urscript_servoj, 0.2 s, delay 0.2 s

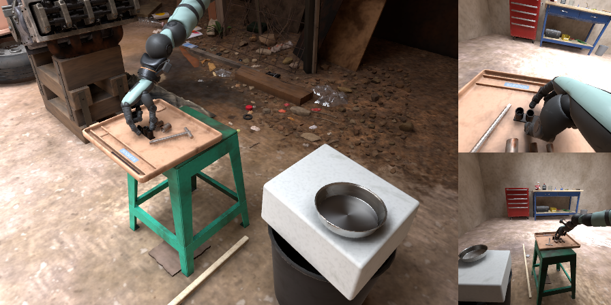R joints -24 -26 106 6 -37 41, 296 140 425, 7 42 -91, 97 -23 -3, 15, tips 15 25 124, 22 67 126, 5 43 74, -11 41 66, -27 38 60. Torso joints 14. Base. Camera 741 945 996, -56 -58 -59, -72 70 0
servoj([-0.4250, -0.4563, 1.8444, 0.1085, -0.6517, 0.7114])
rq_move(214)
set_thumb([0.015, 0.025, 0.124])
set_index([0.022, 0.067, 0.126])
set_middle([0.005, 0.043, 0.074])
set_ring([-0.011, 0.041, 0.066])
set_little([-0.027, 0.038, 0.060])
set_torso([0.014])
set_base([0.000, 0.000, 0.0000])

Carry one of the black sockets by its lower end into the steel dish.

servoj([-0.4190, -0.4543, 1.8262, 0.1019, -0.6360, 0.7120])
rq_move(241)
set_thumb([0.015, 0.032, 0.124])
set_index([0.022, 0.059, 0.126])
set_base([0.000, 0.000, 0.0002])
